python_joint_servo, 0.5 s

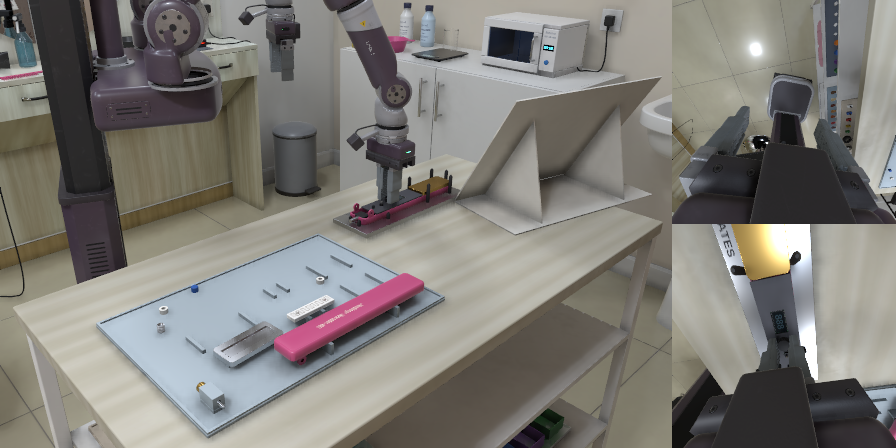R joints 15 35 55 63 0 27 -37, 449 -294 48, -1 0 -100, 38 -92 0, 17. L joints -16 16 7 132 0 25 16, 334 107 235, 0 0 -100, 0 -100 0, 94. Torso joints 820. Base. Camera -70 -1414 572, 30 85 -43, 94 -34 0
right.servo_j([0.261, 0.608, 0.963, 1.101, -0.008, 0.476, -0.646])
right.gripper.move(0.017)
left.servo_j([-0.287, 0.278, 0.118, 2.303, 0.000, 0.443, 0.286])
left.gripper.move(0.094)
torso.move(0.820)
base.move(0.000, 0.000, 0.000)

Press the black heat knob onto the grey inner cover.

right.servo_j([0.263, 0.607, 0.964, 1.103, -0.004, 0.471, -0.652])
right.gripper.move(0.000)
left.servo_j([-0.287, 0.276, 0.119, 2.306, 0.000, 0.440, 0.287])
